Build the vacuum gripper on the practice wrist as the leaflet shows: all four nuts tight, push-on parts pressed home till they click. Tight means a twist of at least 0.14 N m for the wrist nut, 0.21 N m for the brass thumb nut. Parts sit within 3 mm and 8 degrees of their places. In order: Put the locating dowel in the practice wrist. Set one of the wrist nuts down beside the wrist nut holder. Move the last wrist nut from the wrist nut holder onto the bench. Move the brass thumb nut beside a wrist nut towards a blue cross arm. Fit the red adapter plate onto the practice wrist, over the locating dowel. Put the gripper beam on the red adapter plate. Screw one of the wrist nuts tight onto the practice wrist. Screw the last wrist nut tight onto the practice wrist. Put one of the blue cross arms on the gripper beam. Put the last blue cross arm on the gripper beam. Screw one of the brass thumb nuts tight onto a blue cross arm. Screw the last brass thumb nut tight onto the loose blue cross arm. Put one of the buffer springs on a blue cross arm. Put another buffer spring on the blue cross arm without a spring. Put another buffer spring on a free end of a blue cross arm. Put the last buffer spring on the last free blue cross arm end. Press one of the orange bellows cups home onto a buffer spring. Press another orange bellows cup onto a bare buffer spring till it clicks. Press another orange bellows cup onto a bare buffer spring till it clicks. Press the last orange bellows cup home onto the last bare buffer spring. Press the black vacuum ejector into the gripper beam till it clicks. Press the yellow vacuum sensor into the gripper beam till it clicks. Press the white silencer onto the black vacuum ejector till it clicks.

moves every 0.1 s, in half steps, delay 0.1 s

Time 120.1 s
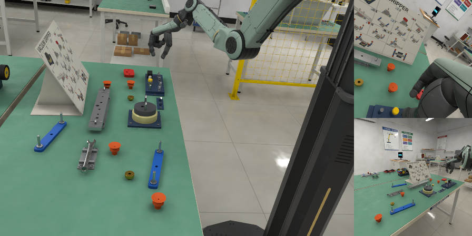C528 R487607602494600501405494529014t519533649i520578650m508553590r487548580e561565524

R499504498502502499500
R496520498502504499500
R491540493500506500500
R489558490500510500500
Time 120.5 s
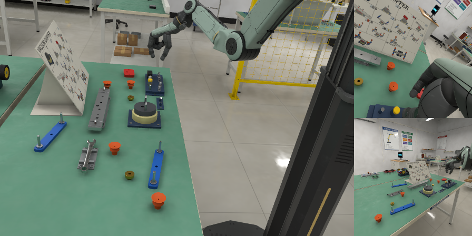C528 R486610602495600502405494531014t519533649i520578650m508553590r487548580e561565522

R488568488500512500500
R488572488501512502500
R487572489503512501500
R487570489502512499500
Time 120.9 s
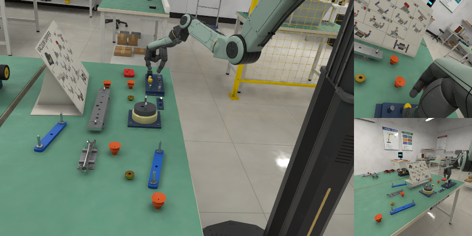C528 R484625600495600502408494539014t519533649i520578650m508553590r487548580e562567519

R488564488500512500500
R492554491503508501500
R495542496503504501500
R499534498
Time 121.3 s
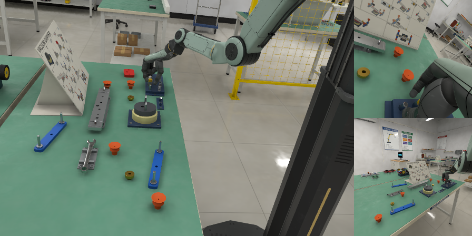C528 R482638598495600503411494545014t519533649i520578650m508553590r487548580e561568516

R500526500
R500516500
hold
hold
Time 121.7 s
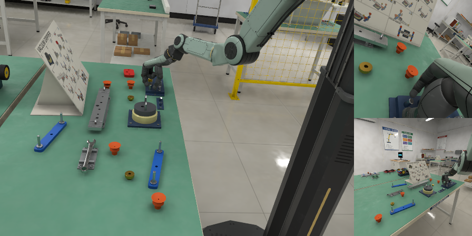C528 R481643598495600503411494546014t519533649i520578650m508553590r487548580e560567517

hold
hold
R499500498
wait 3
Rt500505500i500496500
Rt500506500i501495500
Rt500506500i501495500
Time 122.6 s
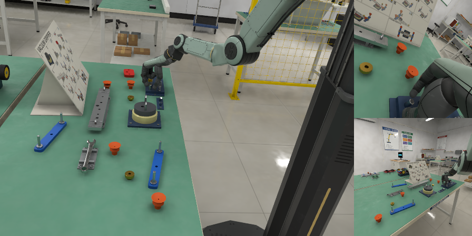C528 R481643597495600503411494546012t519534649i520578650m508553590r487548580e560568517

Rt500505500i501495500
Rt500505500i500495500
Rt500505500i500495500
Rt500505500i500495500
